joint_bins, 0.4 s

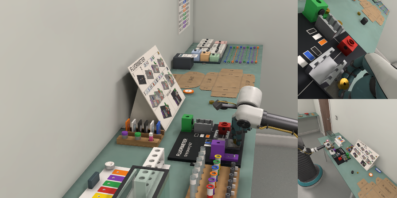R joints 22 4 78 -32 -90 74, 494 -365 23, 0 0 -100, 21 -98 0, 21, tips 14 28 125, 23 64 125, 6 63 125, -10 40 66, -21 39 59. Torso joints 428. Base. Camera 416 1009 670, 27 -90 -34, -96 -28 -3

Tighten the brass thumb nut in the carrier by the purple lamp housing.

129 128 127 128 128 128 10 129 137 126 127 124 127 128 123 126 128 128 127 128 128 127 128 128 128 128
